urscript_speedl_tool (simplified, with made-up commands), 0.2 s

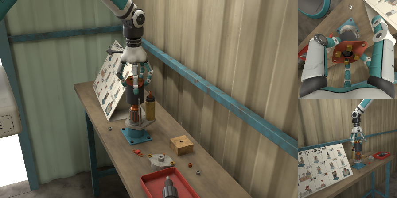R -57 501 1139, 0 100 0, 91 0 41, 69, tips 0 -41 146, 90 -29 145, 25 35 146, -25 36 146, -89 -29 145. Camera 757, 0 45 89, 100 0 0

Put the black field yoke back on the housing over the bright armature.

speedl(in_tool([0.004, -0.001, 0.096, 0.00, 0.00, 0.00]), a=5)
rq_move(167)
set_thumb([0.000, 0.000, 0.000])
set_index([0.000, 0.000, 0.000])
set_middle([0.000, 0.000, 0.000])
set_ring([0.000, 0.000, 0.000])
set_little([0.000, 0.000, 0.000])
